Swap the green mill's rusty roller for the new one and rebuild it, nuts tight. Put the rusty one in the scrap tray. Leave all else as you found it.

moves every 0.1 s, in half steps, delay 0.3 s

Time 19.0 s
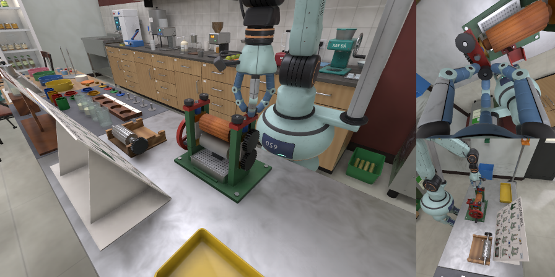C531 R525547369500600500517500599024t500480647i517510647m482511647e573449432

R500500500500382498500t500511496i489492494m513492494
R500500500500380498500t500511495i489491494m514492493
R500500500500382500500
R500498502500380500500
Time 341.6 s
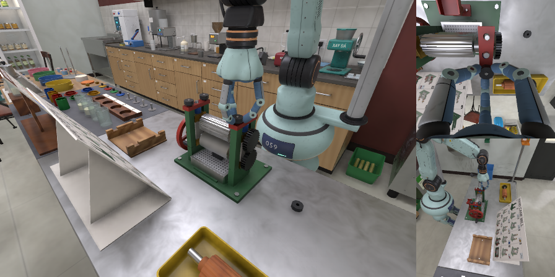C531 R514547357500600500520500402021t500483646i518510646m484508646e564452420

R500498496500614502500i473486483
R500498496500614502500
R498498496500614500500
R498498496498614500500
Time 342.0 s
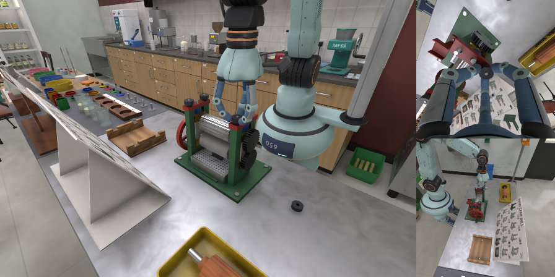C531 R515547358500600501437500422021t500483646i518509646m484508646e564452420

R498498496500616502500
R497498496500614502500
R497498496500614502500
R496498498500616502500
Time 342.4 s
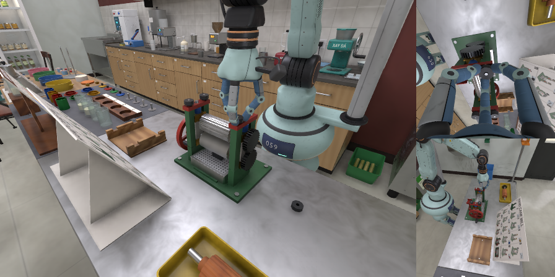C531 R515547357500600500400500497021t500483646i517510646m484508646e564452420

R496498498500616502500
R496498498500616500500
R494498499500616500500i472488483m525486484
R494498499500616502500
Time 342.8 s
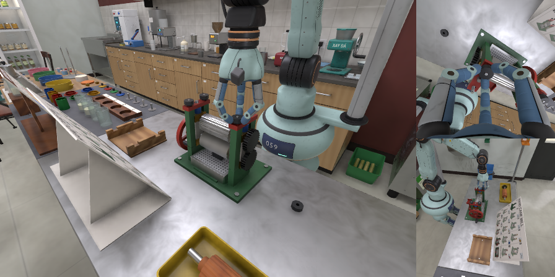C531 R515547357500600500433500575021t500483646i517509646m484508646e564452420

R494498499502608502500i470491483m521483485
R494498501500568500500i468494483m519480485
R498498502500524500500t501518491i472500487m516477486
Rt501519490i471501486m517473484
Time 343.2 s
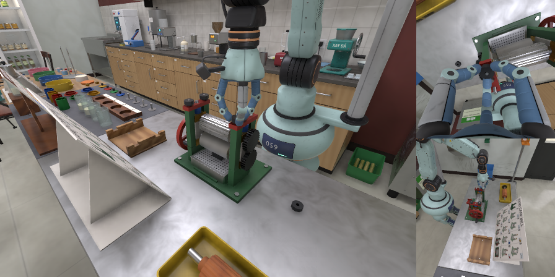C531 R515547357500600500514500599021t500483646i520506646m488513646e564452420

Rt501520489i469502484m517471483
Rt501515492i475498488m517479487
R500496502t500505498i492499497m506493497
Rt500499500i501501500m499501500
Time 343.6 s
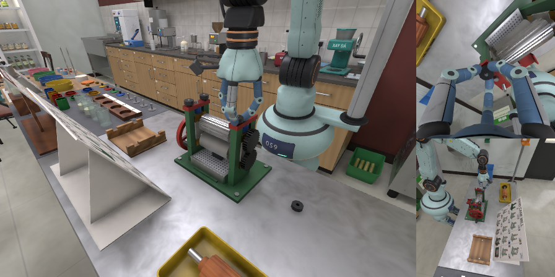C531 R515547357500600500543500591020t500484646i518502645m488516646e564452420

R500496502t500497500i503502500m497502500
Rt500496500i504503500m496502500
Rt500493500i505507501m492500500
Rt500494500i502508501m493497500
Ri500507501m494496500
R500496500t500499500i499504500
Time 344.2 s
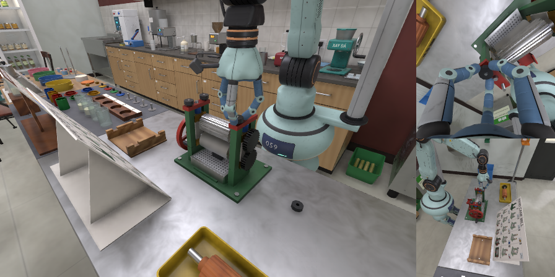C531 R514547357500600500543500590027t500480646i521503646m486518646e564452420

R502476500500492500500m499498500
R506458497500480500500t500499500i501502500m498500500
R530462483500456500500m498500500
R556478468500430500500
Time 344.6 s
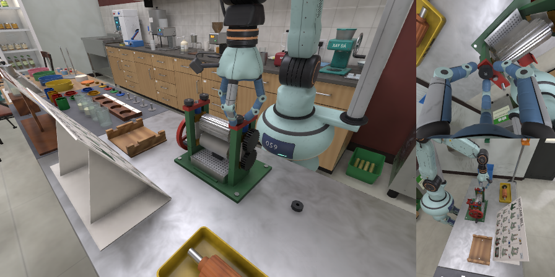C531 R515546357500600500543500590036t500474646i523511647m478514647e564452420

R584490456500410500500t500499500
R601498448500398498500
R605504446500394498500
R599512449498394498500
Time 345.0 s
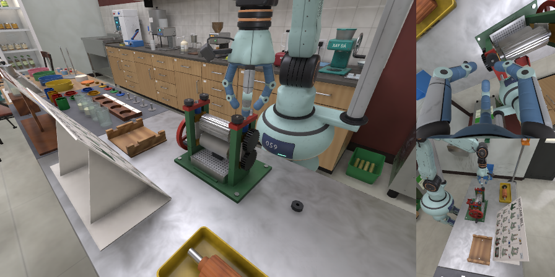C531 R521539354499600500512500599038t500473646i523513647m476514647e567451422

R584530456498394498500
R567550466500394498500
R543574477500394498500
R526594487500394496500
